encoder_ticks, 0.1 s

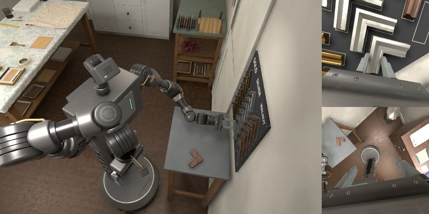R joints 163 25 -125 107 -77 61 158, 393 -233 1476, 0 0 -100, 0 -100 0, 110. L joints 12 40 -39 83 46 -3 -3, 632 468 1050, 96 19 18, 26 -66 -70, 35. Torso joints 901. Base. Camera 643 -410 2198, -34 52 -79, 84 54 -1
3901,2332,627,3271,1168,2743,3849,110,2183,2500,1604,2988,2574,2014,2010,35,901,0,0,2048

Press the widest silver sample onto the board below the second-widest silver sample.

3901,2332,627,3271,1167,2743,3849,110,2187,2499,1605,2984,2570,2014,2012,34,901,0,0,2048
